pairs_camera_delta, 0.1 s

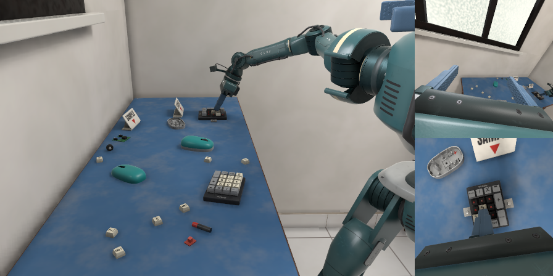R 40 -125 1342, -43 84 34, -2 -38 92, 0. L 198 -129 341, -93 -7 36, 36 -39 85, 110. Base. Camera 444, 0 -92 -38

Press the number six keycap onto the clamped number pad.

R: position x=+0 y=-5 z=-6 rotation rx=+0.0 ry=+0.2 rz=-0.5 grip=+36 | L: position x=-1 y=+0 z=+1 rotation rx=+0.0 ry=+0.0 rz=+0.0 | base forward=+0 left=+0 turn_left=+0.0
